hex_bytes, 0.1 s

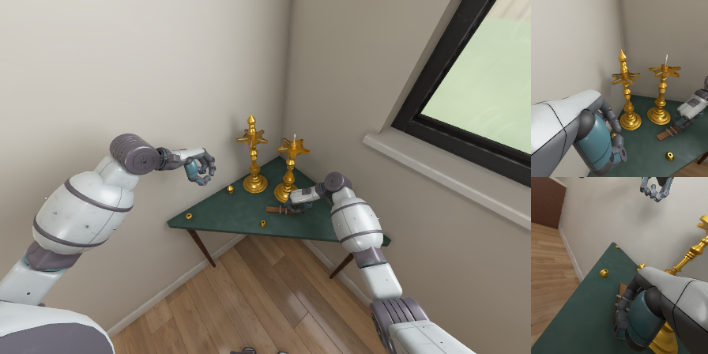R 137 770 474, -15 99 -1, -97 -14 20, 0, tips 24 48 133, 27 67 136, 9 54 86. L -198 502 446, 37 93 -6, -19 1 -98, 0, tips 24 -46 133, 27 -71 135, 9 -55 93. Base. Head 6 48. Camera 804, 0 74 67, 100 0 0

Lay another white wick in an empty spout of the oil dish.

82D7EC6E080E7F7877FF08008008008008008008008017E7800800800800800800FFF800800800800800800800800800800800800800800
